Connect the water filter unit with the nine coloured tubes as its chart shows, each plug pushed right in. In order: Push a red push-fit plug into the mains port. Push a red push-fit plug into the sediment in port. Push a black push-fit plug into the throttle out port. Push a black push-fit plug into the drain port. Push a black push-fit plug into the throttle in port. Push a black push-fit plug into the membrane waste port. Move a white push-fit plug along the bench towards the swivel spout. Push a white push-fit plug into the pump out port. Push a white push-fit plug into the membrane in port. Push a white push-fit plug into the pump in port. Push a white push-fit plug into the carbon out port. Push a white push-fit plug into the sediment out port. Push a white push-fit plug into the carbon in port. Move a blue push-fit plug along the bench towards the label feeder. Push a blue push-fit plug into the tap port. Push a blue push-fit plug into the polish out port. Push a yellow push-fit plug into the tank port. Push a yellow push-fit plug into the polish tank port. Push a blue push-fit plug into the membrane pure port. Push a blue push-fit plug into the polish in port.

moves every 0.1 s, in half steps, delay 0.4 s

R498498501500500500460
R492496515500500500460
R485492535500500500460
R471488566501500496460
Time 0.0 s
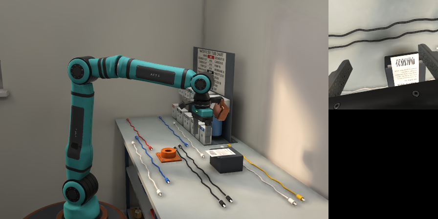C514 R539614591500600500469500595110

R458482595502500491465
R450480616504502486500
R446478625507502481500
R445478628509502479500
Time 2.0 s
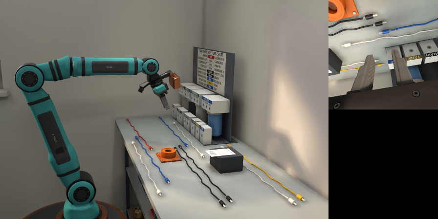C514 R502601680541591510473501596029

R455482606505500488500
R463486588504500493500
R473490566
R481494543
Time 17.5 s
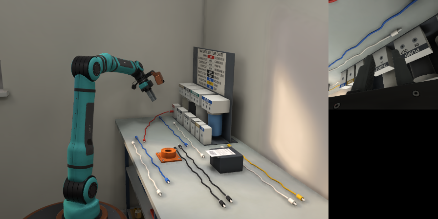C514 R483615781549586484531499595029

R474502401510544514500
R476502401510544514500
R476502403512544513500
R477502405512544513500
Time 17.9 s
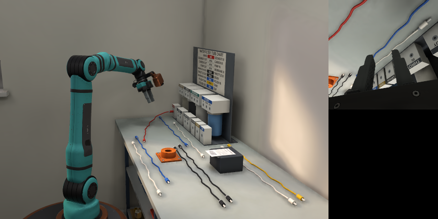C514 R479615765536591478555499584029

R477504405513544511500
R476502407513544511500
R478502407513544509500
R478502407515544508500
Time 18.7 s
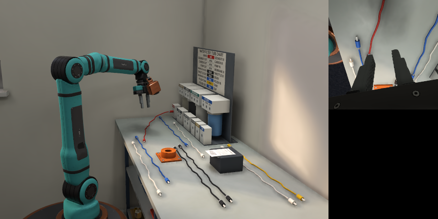C514 R472616733511597480589500545029

R485514432511534503500
R488522451509524502500
R493526469506516500500
R496520485502508499500
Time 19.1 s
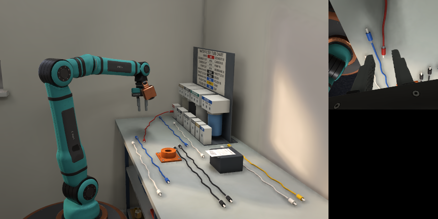C514 R469618718503599488598499521029

R498510492
hold
hold
hold
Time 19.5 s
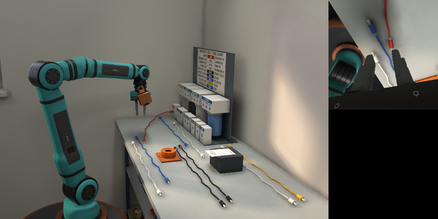C514 R467622710500600493600500507029

R499508498491500498500
R501520496481500499500
R504530493468500499500
R506536490460500499500
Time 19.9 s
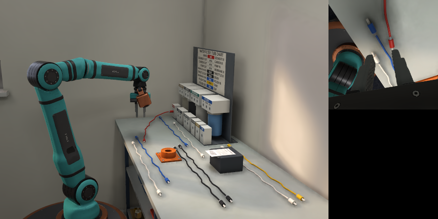C514 R467623710501600493600500506029

R509542487456500498500
R508548485454500499500
R512556482451502497500
R513564482453500497500
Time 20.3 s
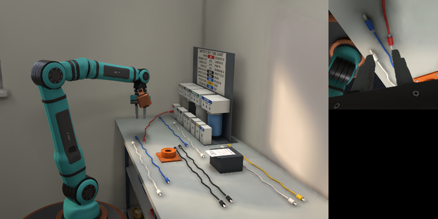C514 R468627709502598478600500506029

R516576477458500497500
R516584475465500500500
R513580473477500500500
R508566477487500499500
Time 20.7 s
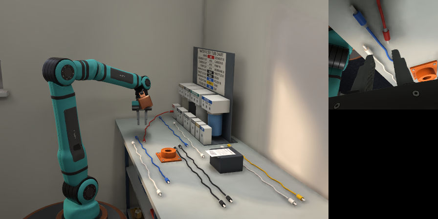C514 R470636706503588452600500505029

R503546480
R501530487
R500516492
R501508496
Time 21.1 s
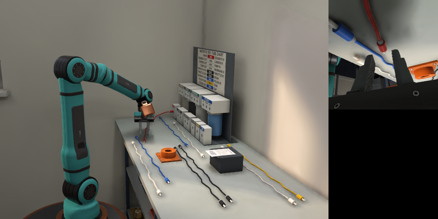C514 R473650702503579439600500505029

hold
hold
hold
R499498498500500500471
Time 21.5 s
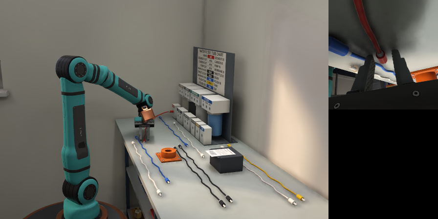C514 R473654701503579438600500505029

hold
hold
hold
hold
hold
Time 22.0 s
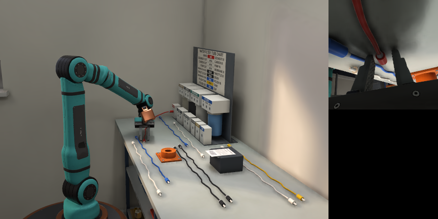C514 R473654701503579438600500505014

R498474501
R500448506500496500500
R502414520502490499500
R504392536500482500500
R510382556500474500500
R511382570500468500500
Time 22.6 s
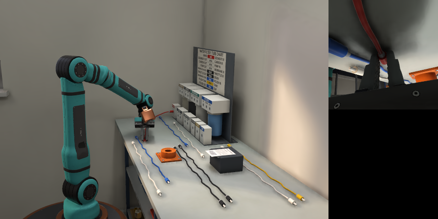C514 R473653701503578438600500506013

R514388585500462500500
R514396594500456500500
R514410602500454500500
R516424606500452500500
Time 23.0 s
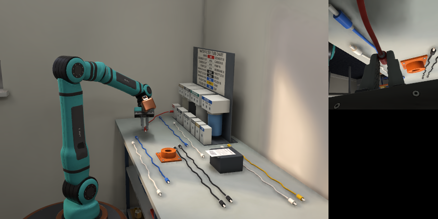C514 R474635708510579439599500517013

R516436606500452500500
R516446606499450498500
R513454604499450498500
R511460605502450499500
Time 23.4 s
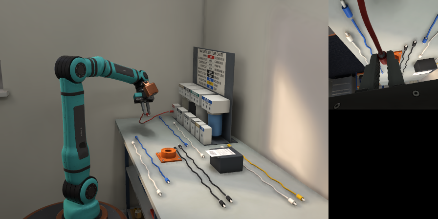C514 R476619724525579443591500540013

R511468603502452499500
R510474601502452499500
R510478599502450499500
R507482598500450500500
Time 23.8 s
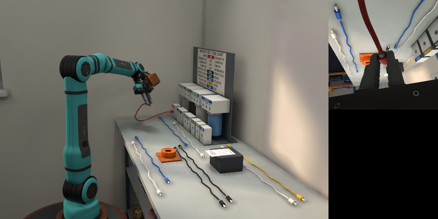C514 R479610742540578452576501565013

R507484598502450499500
R505488596502450499500
R506492594502450499500
R506494594502450499500
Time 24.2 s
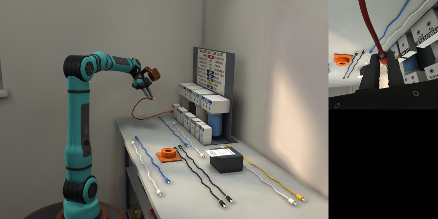C514 R480605759551578465555501583013

R506494594502450499500
R508496595502450499500
R513500596502450499500
R520502598502452499500
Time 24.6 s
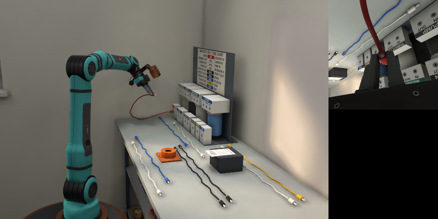C514 R481604776559578481529501596013

R534506605502452499500
R551510612502456499500
R571512611502466499500
R588514604502478499500
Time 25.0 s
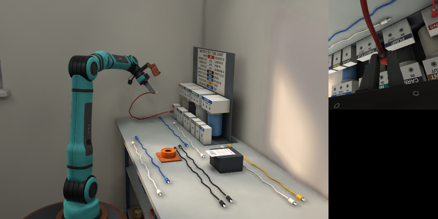C514 R483603792562578499501501600013

R602514594
R610512581
R606510565
R594508546
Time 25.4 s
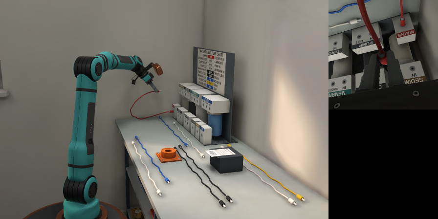C514 R491605811561579513478501598013

R571506530501502498500
R550504515
R527500507
hold
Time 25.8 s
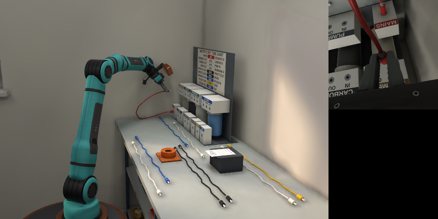C514 R509608825560579515475501597013

hold
R499498498
hold
hold
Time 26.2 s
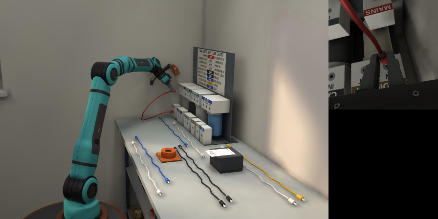C514 R517609828561578515476500597013

hold
hold
R504494499501498502500
R510494499
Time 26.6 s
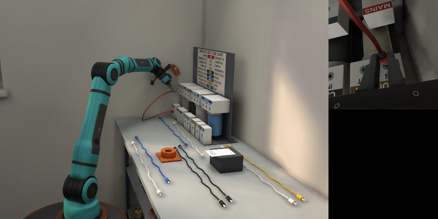C514 R518609828561578515476500597013

R512494499501498502500
R512496499501498502500
R513496501
R513496502
R515496502
R518496503
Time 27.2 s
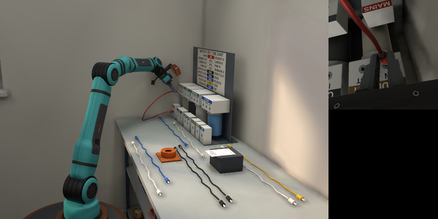C514 R519609828560579515475500597013

R520498503
R521498502
R520498503
R520498503
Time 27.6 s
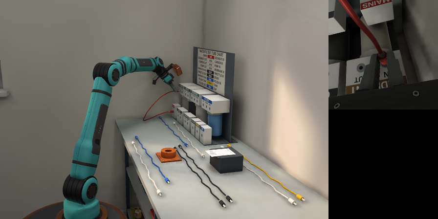C514 R521608829559579515475500597013

hold
hold
hold
hold
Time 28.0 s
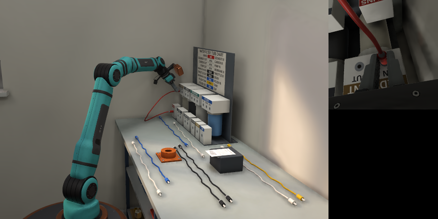C514 R523608829558580515475500597013

R506498498
R501498498501500496516
R499498498
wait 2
R495490495
